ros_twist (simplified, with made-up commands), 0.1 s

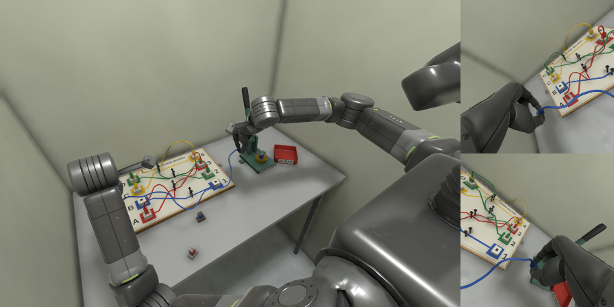R 535 -41 196, -2 -6 -100, 100 -4 -2, 1, tips 15 36 124, 16 59 125, 7 45 63, -10 43 56, -22 42 51. L 521 383 196, 0 6 -100, -100 -1 0, 1, tips 15 -35 124, 16 -58 125, 7 -45 63, -10 -42 56, -22 -42 51. Base. Camera 41 331 674, 65 -43 -63, -54 -84 1

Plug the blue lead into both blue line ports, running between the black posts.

right_twist: {linear: {x: 0.017, y: 0.006, z: -0.008}, angular: {x: 0.27, y: -0.08, z: 0.18}}
right_gripper: {position: 0.000}
right_thumb: {thumb_x: 0.000, thumb_y: 0.000, thumb_z: 0.000}
right_index: {index_x: 0.000, index_y: 0.000, index_z: 0.000}
right_middle: {middle_x: 0.000, middle_y: 0.000, middle_z: 0.000}
right_ring: {ring_x: 0.000, ring_y: 0.000, ring_z: 0.000}
right_little: {little_x: 0.000, little_y: 0.000, little_z: 0.000}
left_twist: {linear: {x: 0.055, y: -0.010, z: -0.008}, angular: {x: -0.29, y: 0.01, z: 0.02}}
left_gripper: {position: 0.000}
left_thumb: {thumb_x: 0.000, thumb_y: 0.000, thumb_z: 0.000}
left_index: {index_x: 0.000, index_y: 0.000, index_z: 0.000}
left_middle: {middle_x: 0.000, middle_y: 0.000, middle_z: 0.000}
left_ring: {ring_x: 0.000, ring_y: 0.000, ring_z: 0.000}
left_little: {little_x: 0.000, little_y: 0.000, little_z: 0.000}
cmd_vel: {linear: {x: 0.000, y: 0.000}, angular: {z: 0.00}}
